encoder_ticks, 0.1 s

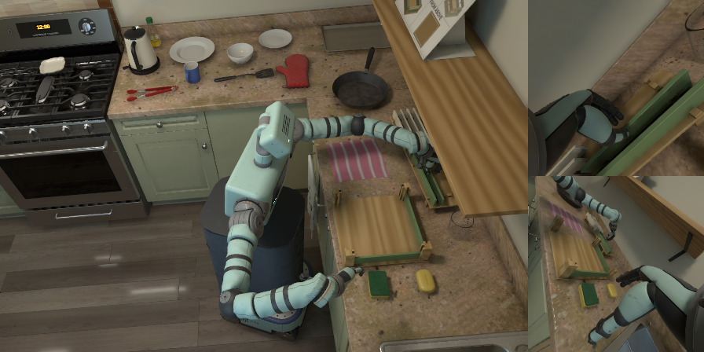R joints 34 91 5 98 153 -91 -8, 450 -353 1142, 11 19 -98, 51 83 22, 81, tips 13 -10 103, 18 89 104, 3 90 105. L joints 73 52 -38 78 77 -110 91, 661 300 1014, 0 1 -100, -90 -44 0, 15, tips 13 -25 104, 18 -53 106, 3 -53 105. Torso joints 221. Base. Camera 508 -1023 2421, -27 60 -76, 94 34 -7
2430,3084,2100,3167,3793,1010,1958,81,13,-10,103,18,89,104,3,90,105,2880,2634,1619,2937,2927,801,3079,15,13,-25,104,18,-53,106,3,-53,105,221,0,0,2048

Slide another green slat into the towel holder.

2430,3084,2100,3167,3793,1010,1958,81,13,-10,103,18,89,104,3,90,105,2877,2635,1619,2939,2925,805,3079,15,13,-25,104,18,-53,106,3,-53,105,221,0,0,2048
